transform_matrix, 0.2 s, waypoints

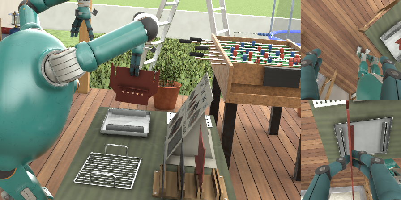R 481 65 228, -5 3 -100, -55 -84 1, 0, tips 0 -8 145, 12 6 147, -12 6 146. L 349 390 335, 0 0 -100, 26 -97 -1, 126, tips 0 75 145, 12 -74 147, -12 -74 147. Base. Camera -411 -1728 708, 46 84 -29, 88 -46 7
right matrix: 0.837 -0.545 -0.055 0.481 -0.545 -0.838 0.026 0.065 -0.060 0.008 -0.998 0.228; gripper: 0.000; thumb: 0.000 -0.008 0.145; index: 0.012 0.006 0.147; middle: -0.012 0.006 0.146
left matrix: 0.966 0.257 -0.003 0.349 0.257 -0.966 0.005 0.390 -0.002 -0.005 -1.000 0.335; gripper: 0.126; thumb: 0.000 0.075 0.145; index: 0.012 -0.074 0.147; middle: -0.012 -0.074 0.147
base: 0.000 0.000 0.000

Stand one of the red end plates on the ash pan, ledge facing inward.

right matrix: 0.864 -0.500 -0.059 0.485 -0.499 -0.866 0.031 0.091 -0.067 0.003 -0.998 0.220; thumb: 0.000 0.016 0.131; index: 0.012 -0.015 0.136; middle: -0.012 -0.014 0.136
left matrix: 0.966 0.257 -0.003 0.348 0.257 -0.966 0.004 0.390 -0.001 -0.004 -1.000 0.335
